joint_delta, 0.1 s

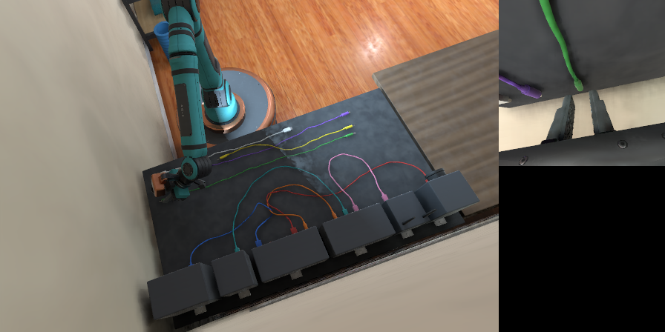R joints -4 1 121 -60 57 107, 675 -117 32, 29 -71 -64, 92 38 0, 22. Camera 1003 342 1133, -38 -11 -92, -3 99 -11

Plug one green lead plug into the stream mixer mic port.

R499513502498508525500
